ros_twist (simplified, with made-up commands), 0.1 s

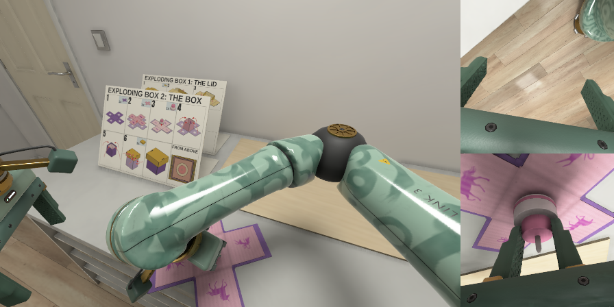R 444 -8 44, 35 -29 -89, 65 76 0, 32. L 423 242 150, 0 0 -100, -98 -18 0, 110. Base. Camera 234 -16 418, 81 -15 -56, -18 -98 0

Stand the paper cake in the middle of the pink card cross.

right_twist: {linear: {x: -0.003, y: -0.002, z: -0.004}, angular: {x: 0.00, y: 0.01, z: 0.04}}
right_gripper: {position: 0.028}
left_twist: {linear: {x: 0.000, y: 0.000, z: 0.000}, angular: {x: 0.00, y: 0.00, z: 0.00}}
left_gripper: {position: 0.110}
cmd_vel: {linear: {x: 0.000, y: 0.000}, angular: {z: 0.00}}
